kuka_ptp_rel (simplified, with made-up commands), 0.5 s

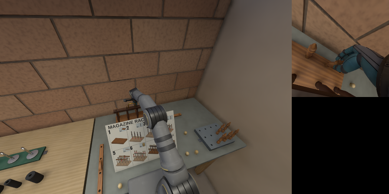R joints -5 50 3 60 -17 46 29, 654 47 121, -17 2 -98, 95 -25 -17, 14, tips 13 26 105, 20 52 106, 6 52 105. Torso joints 574. Base. Camera 23 135 720, 76 -22 -61, -28 -96 0

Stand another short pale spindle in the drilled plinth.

GRIP(27.3)
SET_thumb({thumb_x -0.1, thumb_y -6.3, thumb_z 0.2})
SET_index({index_x 0.1, index_y 6.3, index_z 0.1})
SET_middle({middle_x 0.0, middle_y 6.6, middle_z 0.1})
